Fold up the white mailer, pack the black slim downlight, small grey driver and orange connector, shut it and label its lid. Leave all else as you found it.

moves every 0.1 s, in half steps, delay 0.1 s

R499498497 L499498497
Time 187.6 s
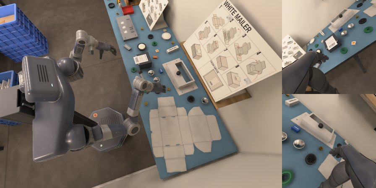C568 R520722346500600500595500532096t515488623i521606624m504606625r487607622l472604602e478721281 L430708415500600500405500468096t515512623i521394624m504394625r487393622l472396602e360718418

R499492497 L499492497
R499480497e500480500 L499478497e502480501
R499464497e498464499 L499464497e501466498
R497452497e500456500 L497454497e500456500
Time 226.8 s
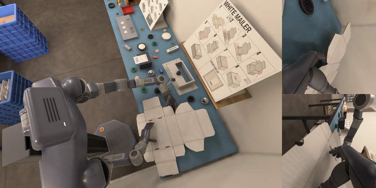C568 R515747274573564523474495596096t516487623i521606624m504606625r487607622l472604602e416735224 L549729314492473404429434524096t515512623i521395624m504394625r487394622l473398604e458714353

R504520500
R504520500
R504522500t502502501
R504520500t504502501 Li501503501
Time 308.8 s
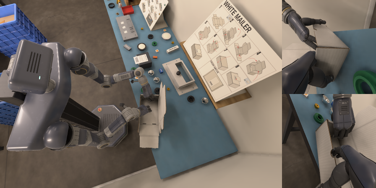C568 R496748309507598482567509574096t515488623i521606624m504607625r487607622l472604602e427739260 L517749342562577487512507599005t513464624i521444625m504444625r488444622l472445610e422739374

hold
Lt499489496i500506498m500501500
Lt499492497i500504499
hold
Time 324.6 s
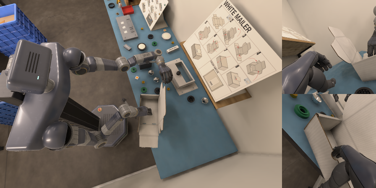C568 R497752309506598483589502546096t515488623i521606624m504606625r487607622l472604602e422741261 L540729367517563425473577558031t515476624i521431625m504430625r488429622l473427609e460706392

Ri500499500 L495510447
Ri500497500m502513499 L494514435
Ri500496501 L492512438500502500500
Ri500495502 L475506462500506500500
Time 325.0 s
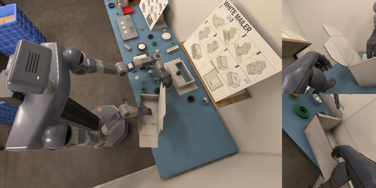C568 R497752309506598483589502546096t515488623i521604624m504606625r487607622l472604602e422741261 L538731355517564425473576559031t515476624i521431625m504430625r488429622l473427609e456715384

Ri500494502 L459500491500508500500
Ri500492502 L452498500500508500500
Ri501492502m499493501 L450494495502504500500
Ri502491503m498489501 L453488488506496499500
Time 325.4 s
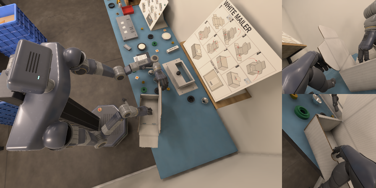C568 R497752310506598484589502546096t515488623i519602625m506618624r487607622l472604602e422741261 L530731353513564424476576560031t515476624i521431625m504430625r488429622l473427609e451721382

Ri502491503m498490501 L456480478510488497500i500499501
Ri502491502 L460472470510480497500
Rm500498500 L462470465509476495500i501496501
Ri503492502 L472472456507470493500
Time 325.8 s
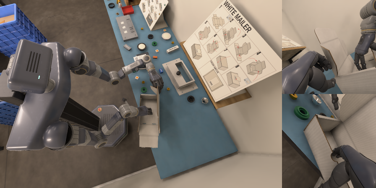C568 R497752310506599484588502547096t515488623i519600626m504607625r487607622l472604602e422741261 L521726350524569432469572562029t515476624i520434625m504430625r488429622l473427609e439731377

L482478449503468490500i502494501
Ri503491502 L492488453499466490500i502493501
Ri503491502 L502496458495466491500
Ri503491502 L505502462493466491500
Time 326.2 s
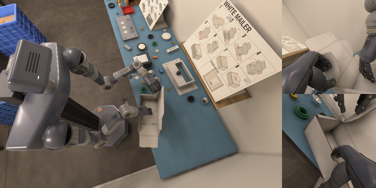C568 R497752310506599484589502546096t515488623i520601625m504606625r487607622l472604602e422741261 L518722341544568441459573554030t515476624i522430626m504432625r488429622l473427609e424739370

L507506465491464491500m500498500
Ri503490502 L510508467489464491500
L511506475491470491500i500498500m501498500
Ri503490502 L506504497500494498500m500499500
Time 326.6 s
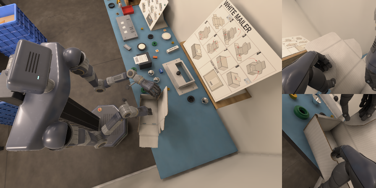C568 R497752309506599484589502546096t515488623i521602625m504606625r487607622l472604602e422741261 L520722334564560452452580536032t515476624i522429625m504430625r488429622l473427609e407742366

L502500516505520505500i499498500
L500498528509530507500i499499500m500501500
L498498530509534509500
L498498528509534509500i500500501
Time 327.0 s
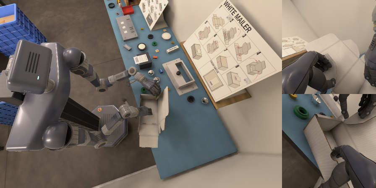C568 R497752309506599484589502546096t515488623i521602625m504606625r487607622l472604602e422741261 L520722338554564446456577547032t515476624i521428625m504430625r488429622l473427609e414742367

L498498530509532509500
L495498542505520505500i500501500
R495526495 L493500556
R493506495 L492500561i500501499
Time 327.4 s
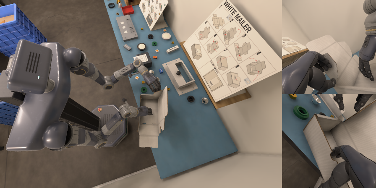C568 R497752309506599484589502546096t515488623i521601625m504606625r487607622l472604602e422741261 L518722346540569440462572558031t515476624i521429626m504430625r488429622l473427609e426738371

R493482495 L490502557504500503500
R494460497 L482500532516502502500
R496440497i500501500 L469500506528504504500
R494424497i498511498 L459500491534506504500
